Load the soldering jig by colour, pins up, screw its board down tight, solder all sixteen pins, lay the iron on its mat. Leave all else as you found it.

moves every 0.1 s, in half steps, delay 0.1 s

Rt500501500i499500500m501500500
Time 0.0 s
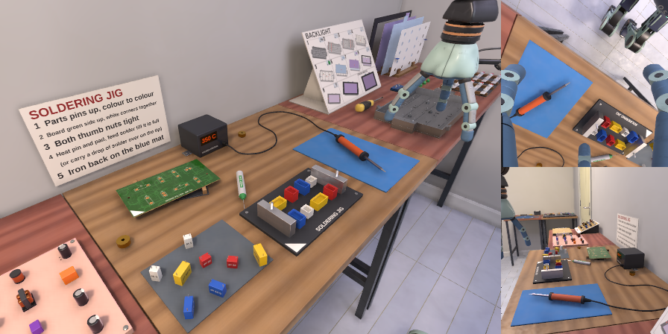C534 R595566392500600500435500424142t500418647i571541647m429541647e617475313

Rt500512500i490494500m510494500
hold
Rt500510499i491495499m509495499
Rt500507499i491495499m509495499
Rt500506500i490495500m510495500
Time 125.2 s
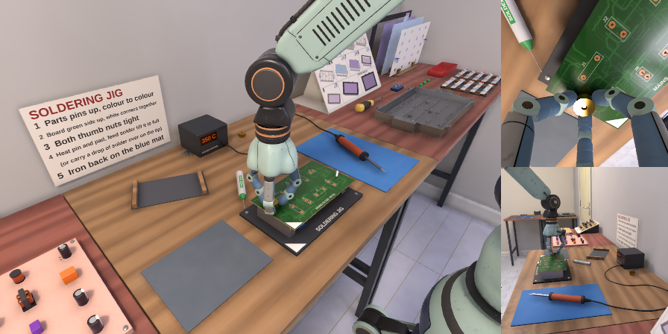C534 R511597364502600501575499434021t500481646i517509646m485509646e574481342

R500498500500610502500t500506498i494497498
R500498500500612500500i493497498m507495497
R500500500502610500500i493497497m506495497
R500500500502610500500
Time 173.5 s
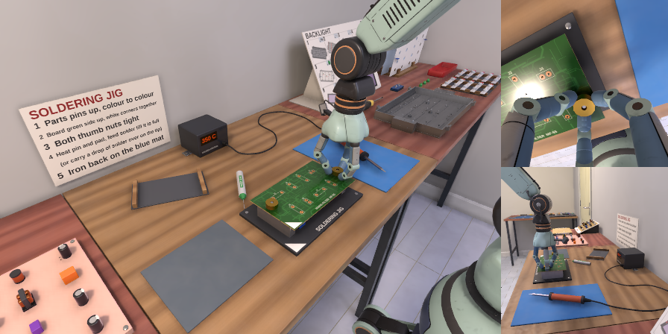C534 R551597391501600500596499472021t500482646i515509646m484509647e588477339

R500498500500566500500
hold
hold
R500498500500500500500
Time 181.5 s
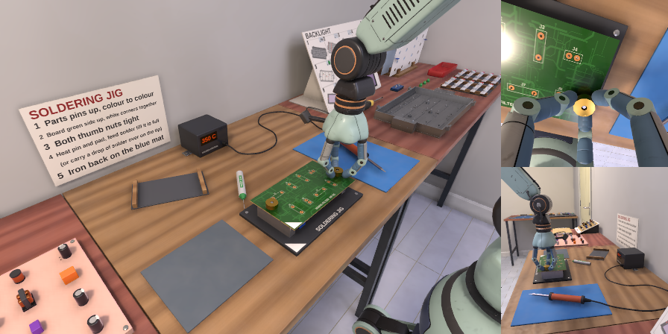C534 R551597391500600500591500542021t500482646i516509646m485510646e588477339

R500498500500610498500
R500498500500610500500i492497497m506493497
R500498500502610500500
R500498500500586500500
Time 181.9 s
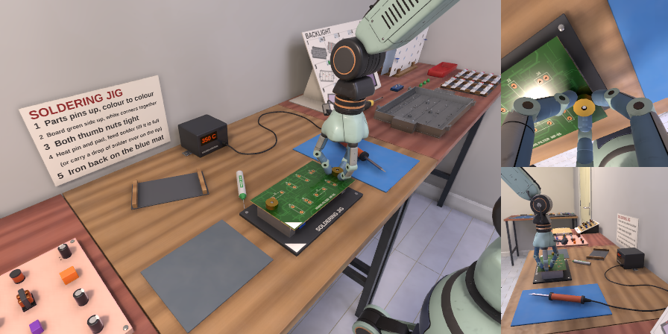C534 R551597391500600499593499462021t500482646i516509646m485509647e588477339

R500498500500542500500
hold
hold
hold
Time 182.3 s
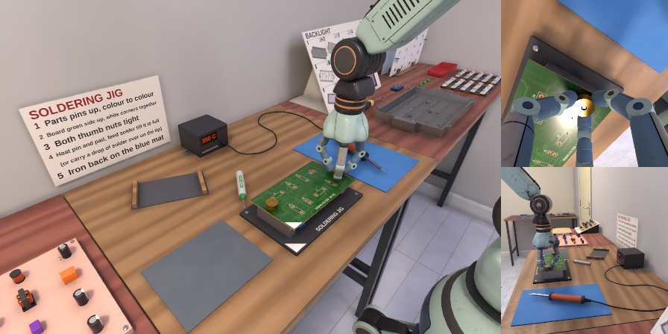C534 R551597391500600500571499429021t500482646i516509646m484509647e588477339

hold
hold
Rt500505498i494496497m507494496
R500496500
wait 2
Rt500504499i495497498m506496497
Rt500501499i498499499m502499499
Rt500499500i501501500m499501500
Rt500497500i503502500m497501500
Rt500495500i504502500m496502500
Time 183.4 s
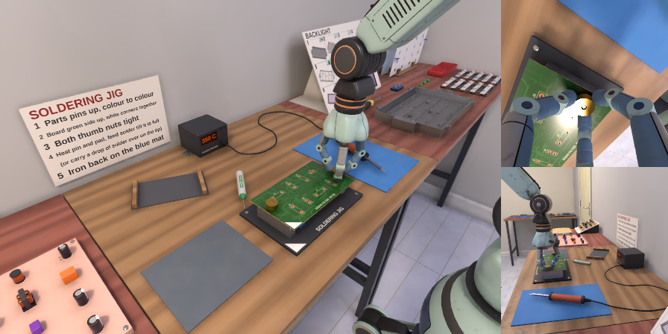C534 R551597391500600500571500430023t500480646i517510647m484510647e588477339

Rt500497500
Rt500498500m497502500
hold
hold
hold
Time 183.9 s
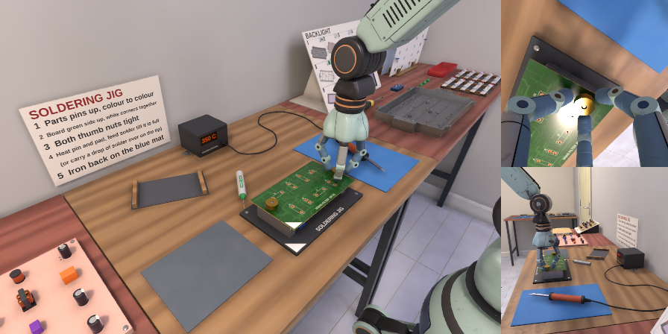C534 R551597391500600500571500430032t500476647i521512647m479512647e588477339

R500500500500492500500
R500500500500454500500
R500500500500414500500
R500500500500394500500
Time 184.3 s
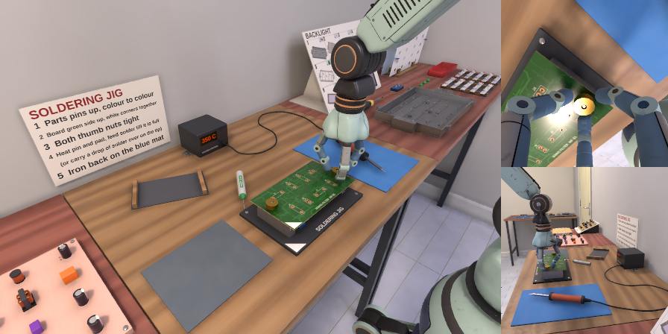C534 R551597391500600500585500448032t500476647i521512647m479512647e588477339

R500500500500390500500i501501500
R500500500500388500500
R500500500500388500500
R500500500500390500500
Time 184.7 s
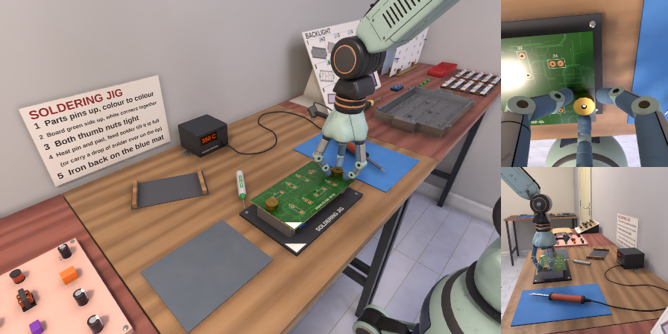C534 R551597391501600500596499527033t500476647i521512647m479512647e588477339

R500500500498390500500
R500500500498390500500
R500500500500392500500
R500500500500390500500
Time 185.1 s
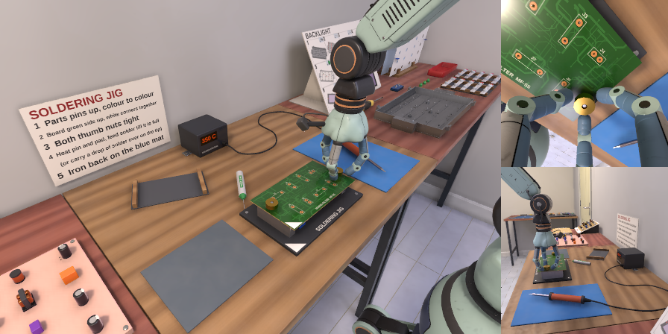C534 R551597391501600500546500589033t500476647i522513647m479512647e588477339

R500500500500388500500
R500500500500390500500
R500500500500390500500
R500500500498390500500
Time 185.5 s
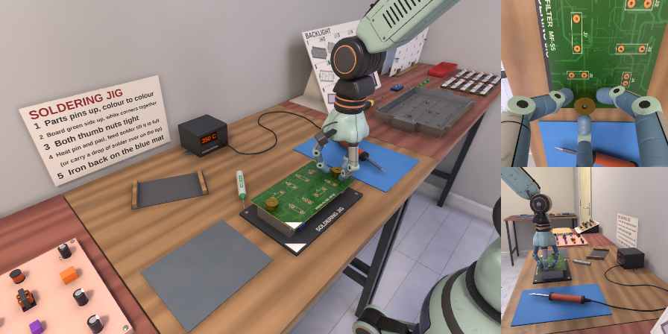C534 R551597391501600500465500594033t500476647i522513647m479512647e588477339

R500500500498390500500
R500500500500390500500
R500500500500390500500
R500500500500390500500
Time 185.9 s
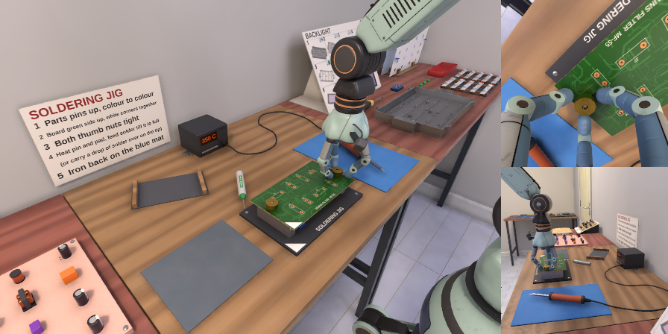C534 R551597391501600500408501538033t500476647i522513647m479512647e588477339

R500500500500390500500
R500500500500390500500
R500500500500390500500
R500500500500388500500
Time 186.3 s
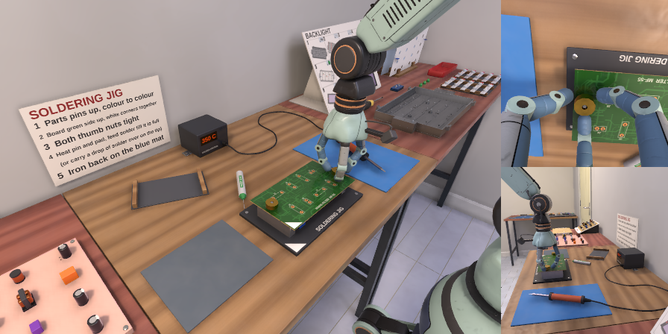C534 R551597391501600500409500458033t500476647i522513647m479512647e588477339

R500500500500388500500
R500500500500390500500
R500500500500390500500
R500500500500390500500
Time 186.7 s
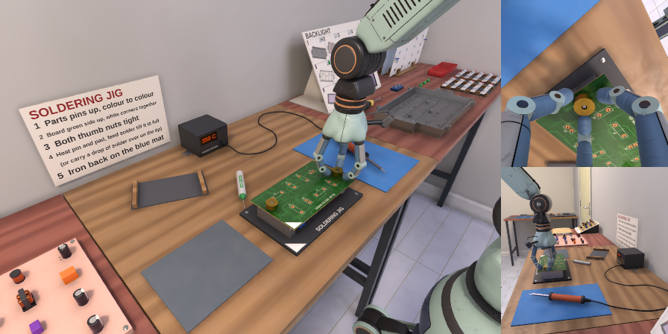C534 R551597391501600500470500405033t500476647i522513647m479512647e588477339

R500500500500398500500
R500500500500436500500
R500500500500478500500
hold
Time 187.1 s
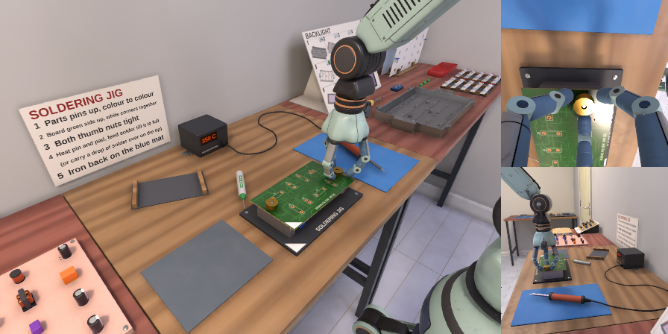C534 R551597391501600500527500404033t500476647i522513647m479512647e588477339

hold
hold
hold
R500502500
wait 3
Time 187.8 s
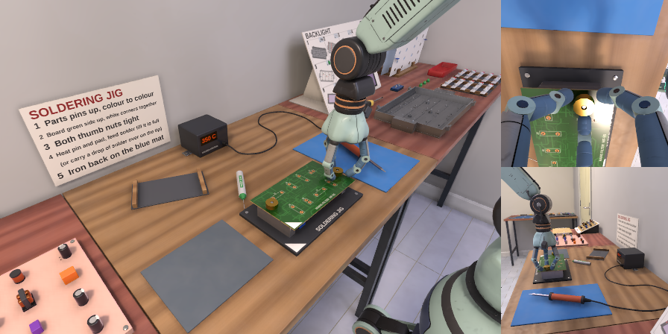C534 R551597391501600500528500404033t500476647i522513647m479512647e588477339

Rt500505500i496497500m505497500
R500502500
Rt500505500i496497500m505497499
Rt500501500i499499500m502499499
Rt500503498i495498498m505497497
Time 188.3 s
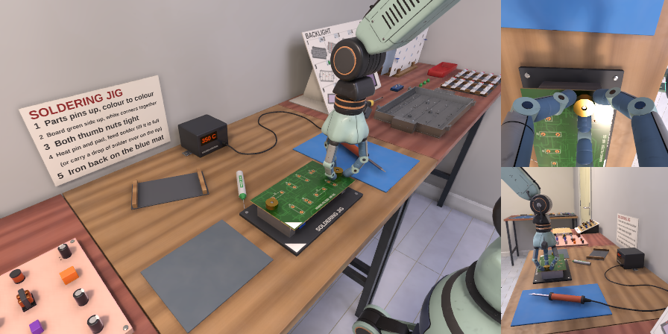C534 R551597391501600500528500404024t500480647i518510647m483510647e588477339

Rt500504498i495498497m506497497
Rt500506498i494497497m507496497
Ri496498499
R500500500500524500500i496498499m506497498
R500500500500568500500
R500500500500598500500t500504498m505496498
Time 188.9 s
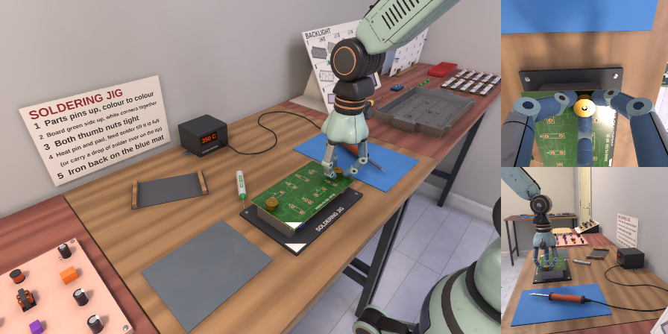C534 R551598391501600500514500401021t500481646i516509646m485510646e588477339

R500500500500608500500
R500500500500610500500t500505498i494498497m506494497
R500500500500612500500t500506498i493497497
R500500500500610500500m507493496
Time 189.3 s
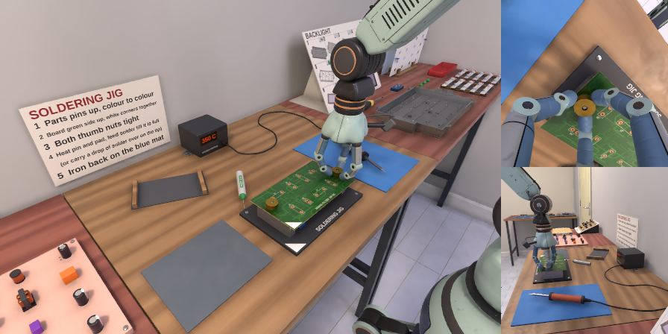C534 R551598391500600500439500421021t500481646i516508646m485510646e588477339

R500500500500610500500i493497497
R500500500500608500500
R500500500500610500500
R500500500500610500500
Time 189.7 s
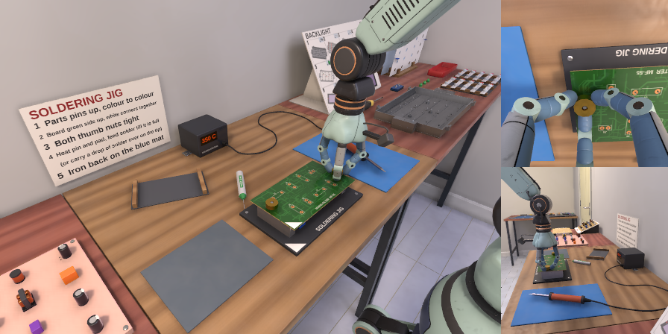C534 R551598391500600500400500491021t500482646i516508646m485510646e588477339

R500498500500612500500
R500498500500610500500
R500500500500610500500
R500500500500610500500
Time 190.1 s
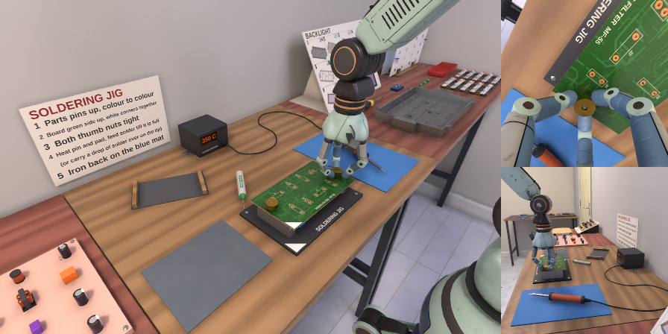C534 R551598391501600500426501567021t500481646i516508646m485510646e588477339

R500498500500610500500
R500498500500610500500t500506497i492498497m506493497
R500500500500610500500
R500500500500610500500
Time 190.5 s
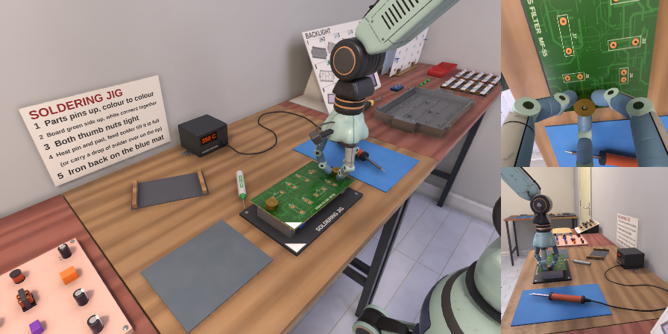C534 R551598391501600500499500600021t500482646i516509646m484509647e588477339

R500498500500610500500
R500498500500610500500
R502500500502610500500
R502500500502612500500
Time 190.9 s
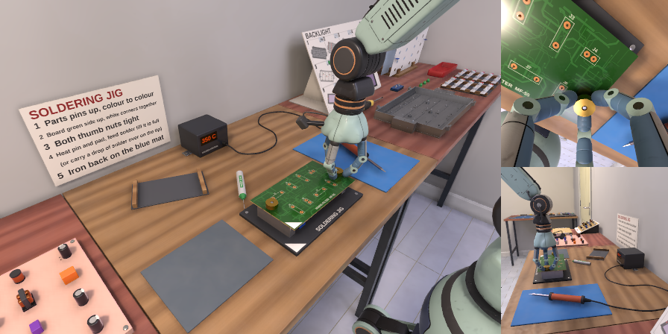C534 R550598391500600499565500576021t500481646i516509646m484509647e587477339

R500498500500610500500
R500498500500610500500
R500500500500610500500
R500498500500610500500
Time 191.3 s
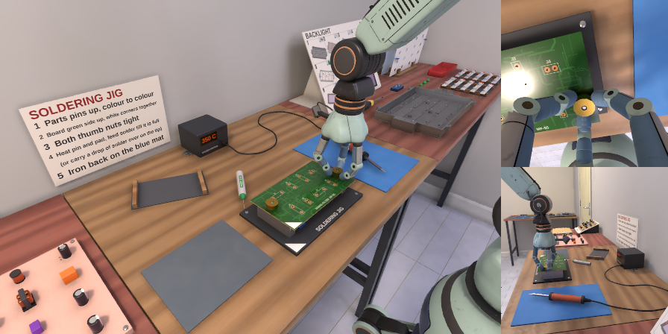C534 R551598391500600500600500493021t500481646i516509646m484509647e588477339

R500498500500610500500
R500500500500584500500
R500498500500542500500
Rt500506498i494498498m505494497
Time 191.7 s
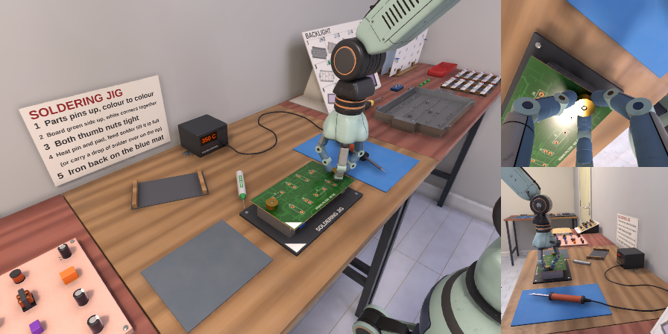C534 R551598391500600500573500431021t500481646i516509646m484509647e588477339

Rt500505498i496499498m504495497
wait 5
Rt500502499i498499499m502498499
Rt500501500i500500501m501500500
Rt500498500i502501500m498501500
Rt500496500i504502500m496502500
Rt500496500
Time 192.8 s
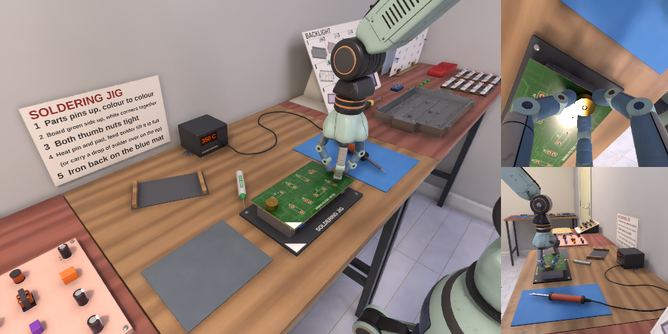C534 R551597391500600500572500430024t500480647i517509647m483509647e588477339

Rt500497500m497502500
Ri501501500
Ri501501500
hold
Rm500501500
R500500500500476500500
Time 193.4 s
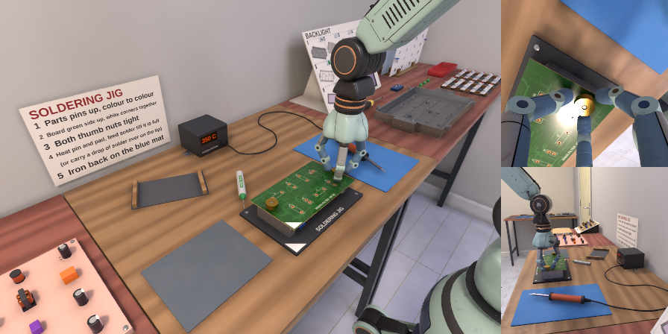C534 R551597391500600500572500430032t500476647i521512646m479512647e588477339

R500500500500432500500
R500500500500402500500
R500500500500392500500
R500500500500390500500
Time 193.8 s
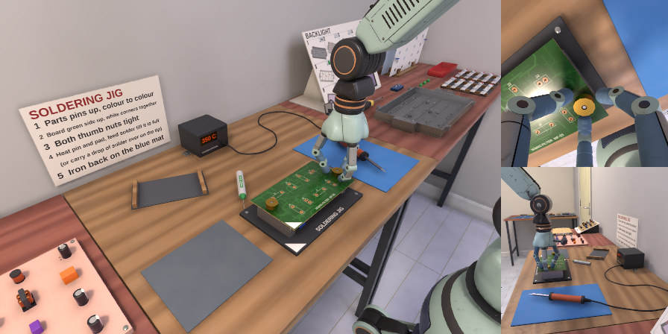C534 R551597391500600500597499477032t500476647i521512646m479512647e588477339

R500500500500390500500
R500500500500390500500
R500500500500388500500
R500500500500388500500
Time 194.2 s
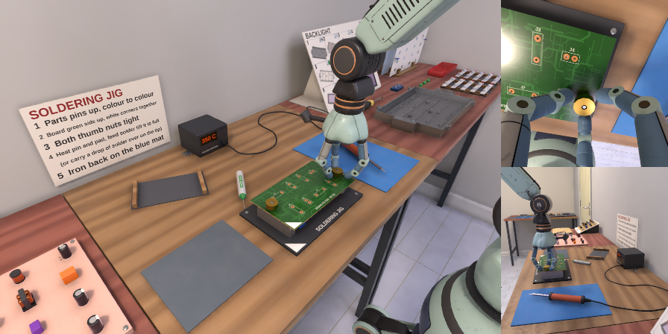C534 R551597391501600500588499547032t500476647i521512646m479512647e588477339

R500500500498390500500
R500500500498390500500
R500500500500390500500
R500500500500390502500
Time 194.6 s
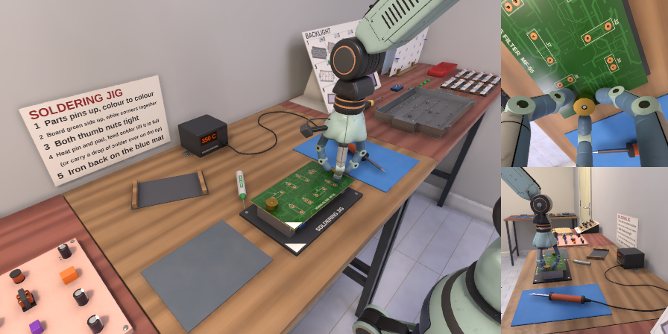C534 R551597391501600500525500597032t500476647i521512646m479512647e588477339

R500500500500390500500
R500500500500390500500
R500500500500390500500
R500500500500388500500
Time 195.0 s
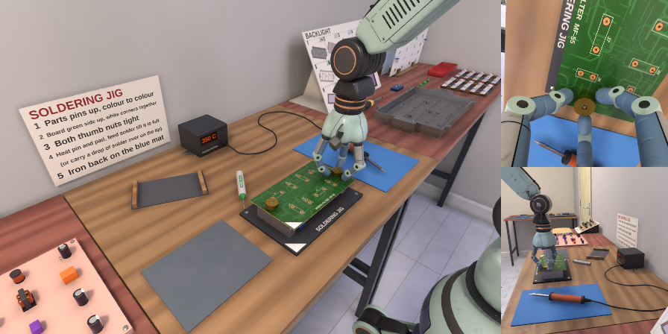C534 R551597391500600500446500584032t500476647i521512646m479512647e588477339

R500500500500388500500
R500500500500390500500
R500500500500390500500
R500500500500390500500
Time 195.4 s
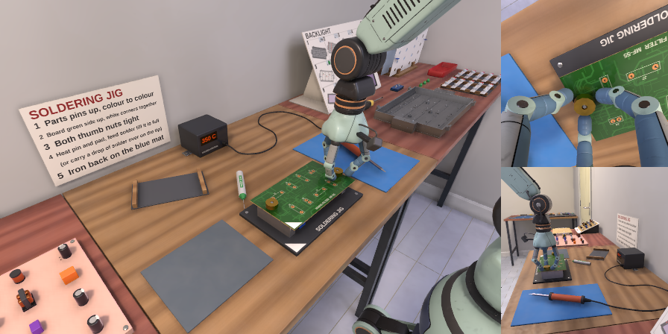C534 R551597391500600500400500506032t500476647i521512646m479512647e588477339

R500500500500390500500
R500500500500390500500
R500500500500390500500
R500500500500390500500
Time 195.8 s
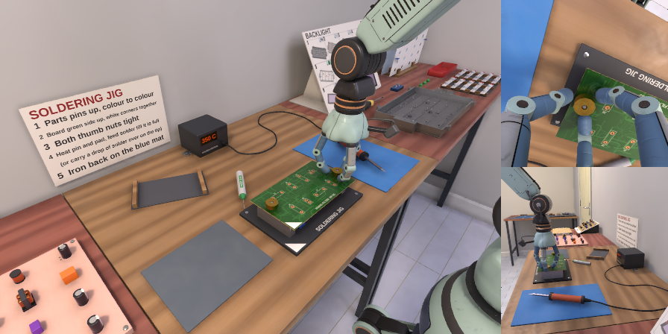C534 R551597391500600500428500431032t500476647i521512646m479512647e588477339

R500500500500390500500
R500500500500390500500
R500500500500390500500
R500500500500414500500
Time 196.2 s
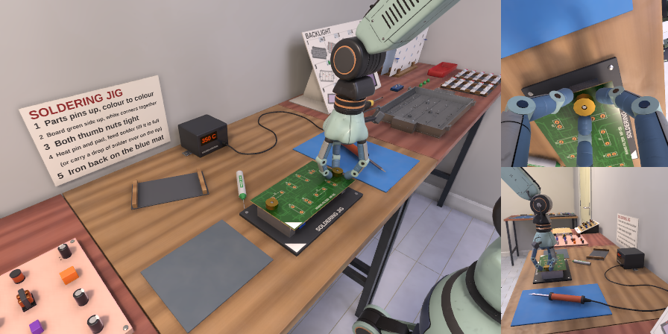C534 R551597391500600499502499400032t500476647i521512646m479512647e588477339

R500500500500458500500
R500500500500490500500
hold
hold
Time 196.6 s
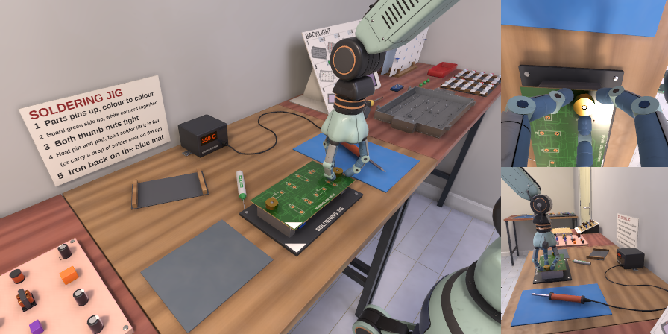C534 R551597391501600499530499405032t500476647i521512646m479512647e588477339

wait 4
R500502500t500505500i496498500m505497500
hold
Rt500505500i496498500m505497500
R502502500500506500500t500505500i496498500m505497500
R502502500500544500500t500501500i496498500m501499500
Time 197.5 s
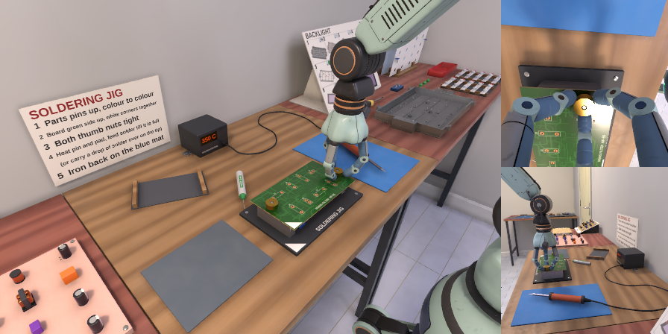C534 R551598391501600499530499405024t500480647i518510646m483510647e587477339

R502502500500584500500t500500499i496498500
R502502500500604500500t500505498i497498498m504496497
R500502500502608500500t500511496i491495495m511491494
R500502500500608498500t500516493i485492491m518487490
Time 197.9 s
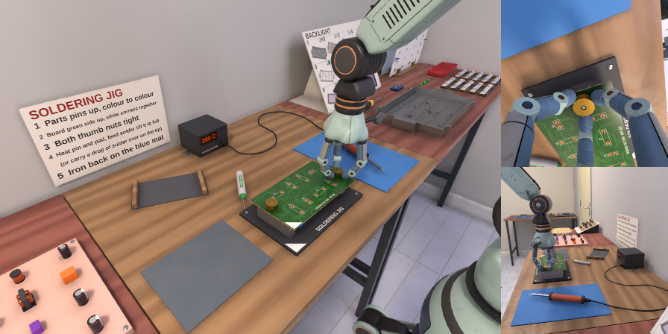C534 R551598391500600499480499402022t500480647i516508647m484511647e588477339

R500500500500606498500t500516492i483491490m518487489
R500500500500606500500
R500500498500606500500t500515493m517487490
R502500498500606500500i483492491
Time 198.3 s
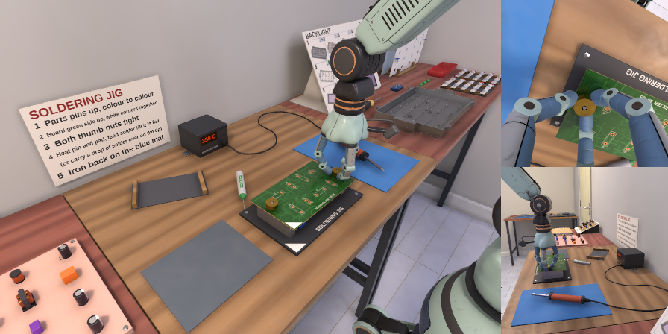C534 R551598391500600500415500447019t500482646i516508646m486510646e588477339

R500500500500606500500
R500500500500606500500i482493491m516485490
R500500500500606500500t500511495i487496494m510488493
R500500500500606500500i486495493m511487493
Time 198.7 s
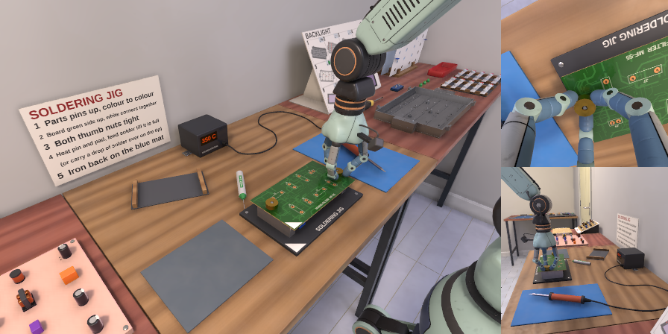C534 R551598391500600500403500523019t500482646i516508646m486511646e588477339

R500500500500606500500i487495494m511488494
R500500500500606500500
R500500500500606500500
R502500500500606500500
